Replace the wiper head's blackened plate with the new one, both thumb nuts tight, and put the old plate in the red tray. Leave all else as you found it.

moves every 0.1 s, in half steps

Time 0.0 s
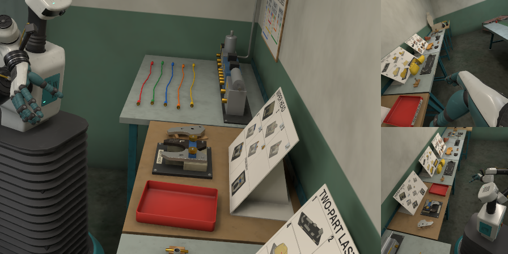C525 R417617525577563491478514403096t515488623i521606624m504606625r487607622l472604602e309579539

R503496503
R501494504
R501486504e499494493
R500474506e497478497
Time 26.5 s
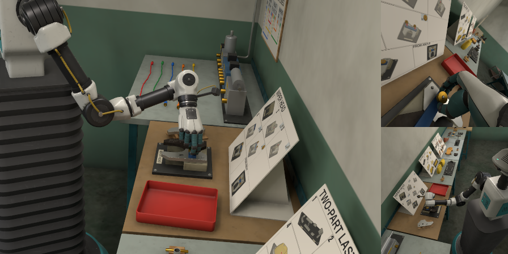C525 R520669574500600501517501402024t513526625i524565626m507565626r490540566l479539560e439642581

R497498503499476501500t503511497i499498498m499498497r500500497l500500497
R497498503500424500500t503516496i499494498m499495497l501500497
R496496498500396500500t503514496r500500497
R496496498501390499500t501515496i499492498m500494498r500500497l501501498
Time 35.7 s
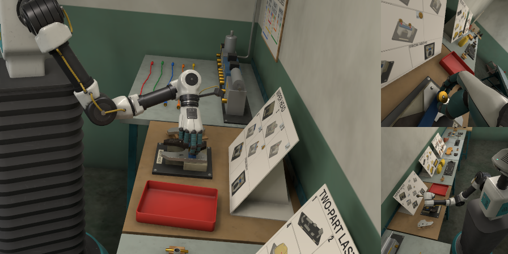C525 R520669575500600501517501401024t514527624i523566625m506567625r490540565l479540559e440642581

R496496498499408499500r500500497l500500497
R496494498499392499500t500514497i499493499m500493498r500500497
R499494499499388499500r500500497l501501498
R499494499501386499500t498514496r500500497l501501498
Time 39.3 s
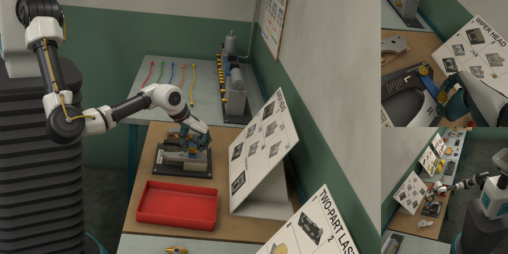C525 R519668574500600501597500526037t515521624i524573625m506573625r490540564l478539559e425635533

R499498501499614501500r500500502
R500498503499616501500
R500498503496618501500
R499498501497618503500t500509500i500491500m500491500
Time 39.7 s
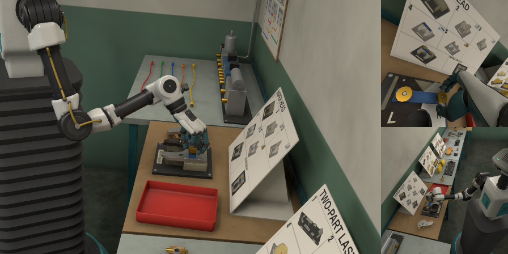C525 R519668574500600502585501448037t515521624i524573625m506573625r490540566l478539559e426647562

R497498503497618503500t500511500i500489500m500489500
R497498503497602503500t500510500i500490500m500489500
R500498503496562501500t501502499i500501499m500502499
R499498501499506501500t503508497i499500498m500500498r500500498l501501498
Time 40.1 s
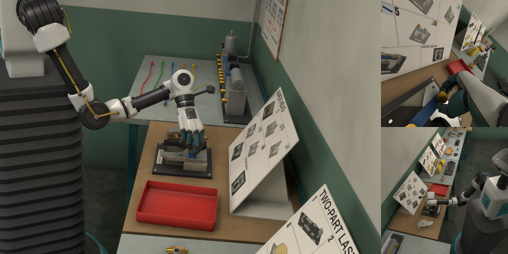C525 R520668574500600501535501406023t513526625i524565626m507566626r490540566l478539559e436644578

R496498501499444501500t503512496i499498498m499498497r500500497
R496496498500402500500t502506498i499499499m500498499l501501497
R497494497499386499500t500505499i500498500r500500497
R499494499499382499500t498507499i500497500m500498500r500500497l500500498
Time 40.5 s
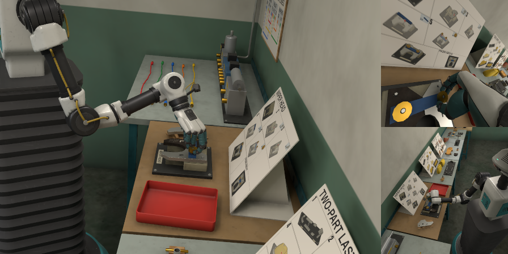C525 R519668575499600501579501438023t517528623i523566624m506566624r490540563l479540556e428647567

R499494499500380497500t497510498l500500498
R497496500501380499500t497512497i499496499m500497499r500500497l500500498
R497496500501384499500t498513496l500501498
R499496501500392500500t498515496i499493498m500494498r500501497l500501498
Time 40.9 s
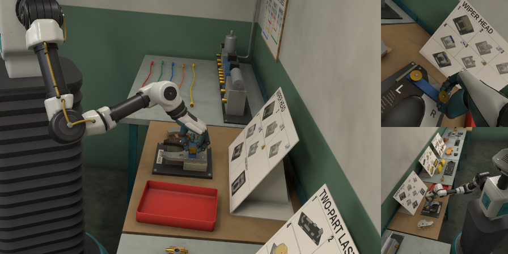C525 R519668575500600500599500515022t516529624i523565625m506566624r490540559l479540554e424638537

R500496500500398500500t498514496i499492498m500493498l500501498
R500496500501406499500t497513496r500501498l500501498
R500496500503408500500r500501498
R500496500501408501500
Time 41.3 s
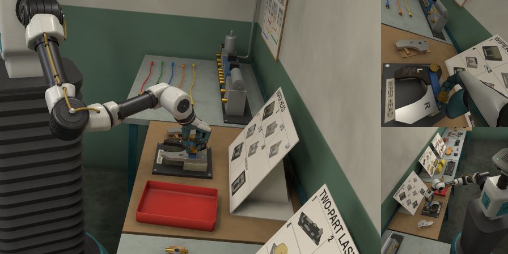C525 R519668575500600500567500574021t515529624i523565625m507566624r490542557l478542551e432624523

R501496499500408500500
R501496499501404499500
R500496500501398499500
R501496501500392500500
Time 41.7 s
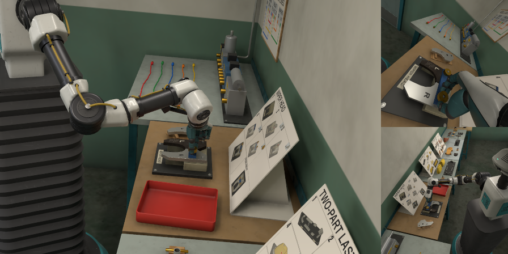C525 R519668574500600500516500599021t514529624i523565625m507566624r490542556l478542551e444623531

R501496501500386500500t499513497r499501500
R500494503501410501500t499506498i500497499m500496499r500501500
Rt500499500i500501500m500501500r500499500
R499496501500518500500t500498500i500503500m500503500r500499500
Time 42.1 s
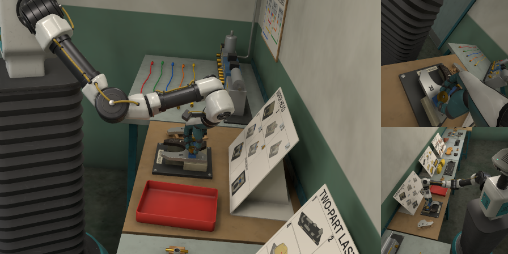C525 R519668574500600501452499588023t515528624i524565625m507566624r490542556l478542551e456623548

R497496500499572499500t499496500i500505500m500505500
R494496500499602501500m500505500
R496496501500604500500m500502500
R497496503500602500500t500498500i500502500m500501500r500500502l500499501
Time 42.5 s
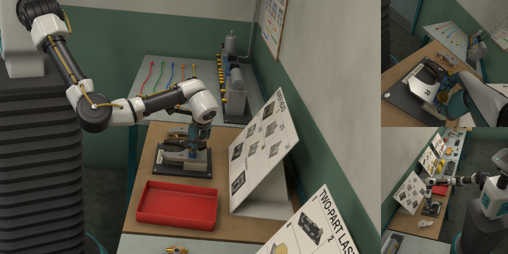C525 R519668574499600499509501600031t514524624i524570625m507572624r490541556l478542551e444623531

R498496504501596499500t501497500r500499506l500500503
R498496504501592499500i500502501m500501501r500499504l500499504
R498496504501590499500r500499503l501497504
R498496504501590499500t500499501r500500502l501498505
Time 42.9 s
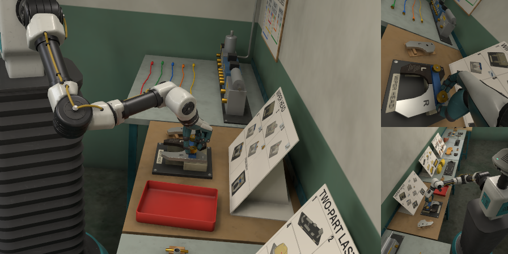C525 R519668574499600500568500573035t515522624i524572626m507572625r490540561l478540555e432624522

R500498503500592500500r500500502
R500498503497596500500r500500502
R500498503497602500500r500500502l500500502
R500498503497610500500r500500502
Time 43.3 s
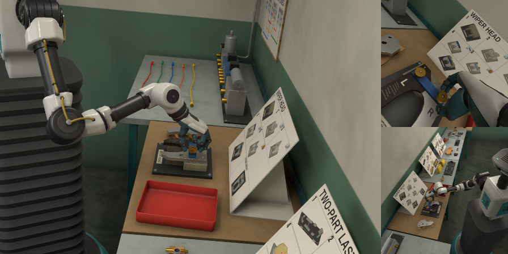C525 R519668574500600501599500515036t515521625i524572626m507573625r490540564l479539559e424638537

R500498500499616501500r500500502
R499498501499618501500r500500502
R499500501497620503500t500506500i500494500m500495500
R498500504497616503500t500504500i500496500m500496500
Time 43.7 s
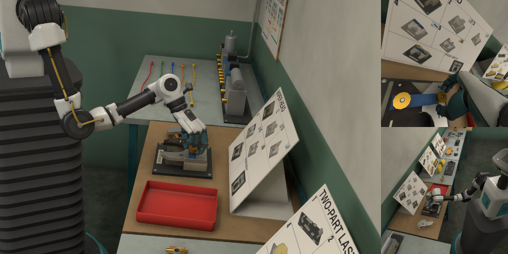C525 R519668574500600502578501437034t515522625i524571626m507572625r490540566l478539560e427647566

R498498504497612503500t501508499i500496499m499496499r500500499l500500499
R498496504497578503500t500501500i500494500m500494500r499500500l501500500
R497496503497532503500m500495500r499500500
R497496500499468501500t500499500m500496500r500500501
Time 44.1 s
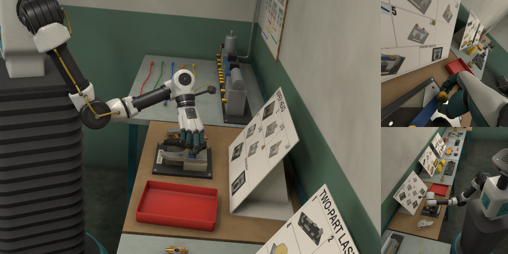C525 R520668574500600501534501406024t515526625i524565626m507566626r490540566l479539560e436644579

R496496501500416500500t501505499i499499499m500499499r501500500
R496496501500388500500t501512497i499497498m500496498r500500498l500500498
R496496501500380500500t501519495i499494498m500494498r500500497
R497496500499382499500t499518495i499492498m499493498r500500497l501500497
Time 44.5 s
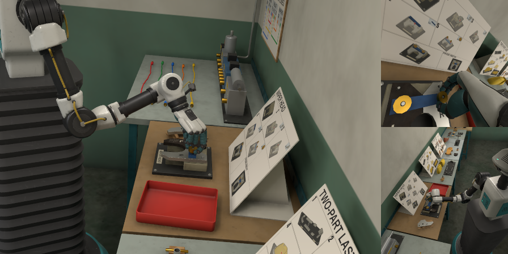C525 R519668575499600501586501449022t517528624i524565625m507565625r490540564l479539558e426647563

R497496500500382497500i499491497m499493497r500500497
R499496501501384499500r500500497l501501497
R499496501503388500500r500500497
R497496500501394499500t498516495i499492498r500500497l500500498
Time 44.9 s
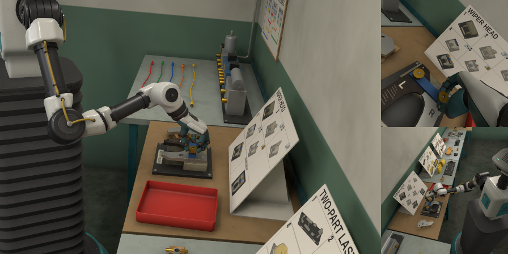C525 R519668575500600500599500517021t516528624i524564625m506565625r490540561l479540556e425636534

R497496500501402499500r500501497l500500498
R500496500500408500500
R500496500501410501500m500491497r500501498l500501498
R500496500501408501500
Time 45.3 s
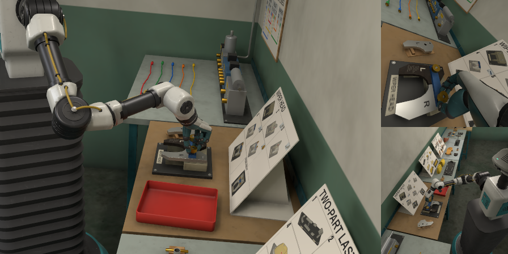C525 R519668574500600500559500581021t515529624i524564625m506566625r490541558l479540553e433623523

R501496499500408500500
R500496500501402499500t500515496r499501499l500501499
R500496500501394499500
R500496500500388500500
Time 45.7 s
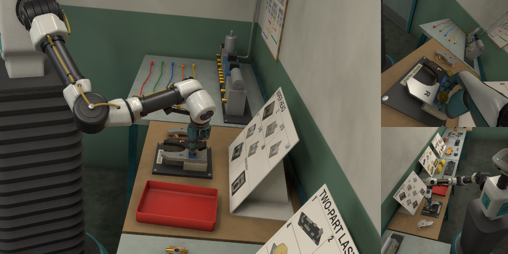C525 R519668574501600500496500600021t515529624i524564625m506566625r490542557l478541552e446624534

R500496503500396503500r500501499
R498494504500434503500
hold
hold
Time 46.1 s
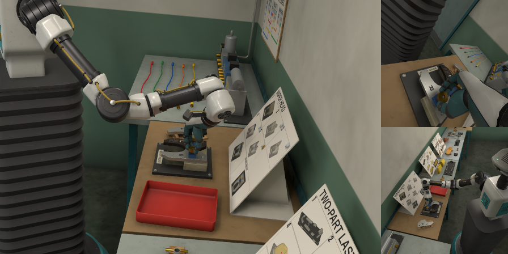C525 R519668574500600501450499586021t515528624i524564625m506565625r490542556l478541551e456623549

R499496501500502500500t499514496m500493498
R499496501500510500500t500506498i499497499m500497499
R499496501500548500500t500499500i500501500m500501500
R499496501500588500500t500497500i500503500m500502500
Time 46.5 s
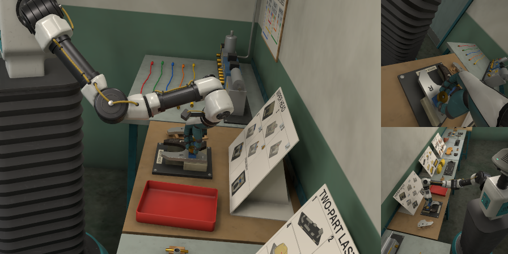C525 R519668574500600501455499589022t515528624i524564625m506565625r490542556l478541551e454624545

R497496500500608500500t500496500i500505500m500504500
R497496500500606500500t500493500i500508500m500507500r500498502l500499502
R496496501500600500500t500495500i499507500r500498506l500499503
R498496504501592499500i499504500m500503500l500499503
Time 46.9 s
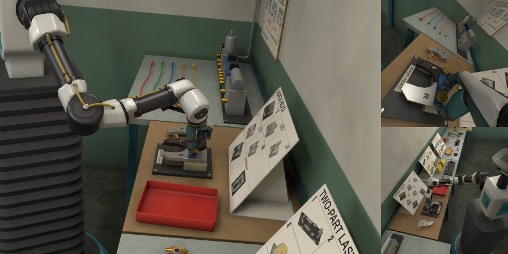C525 R519668574499600499533501594036t515521624i524573625m506573625r490541558l478541553e439622526

R498496504501590499500i499500500l501498503
R498498504501590499500i500499500r500500502l501498503
R498498504500590500500r500500502l501499503
R500498503500594500500r500500502
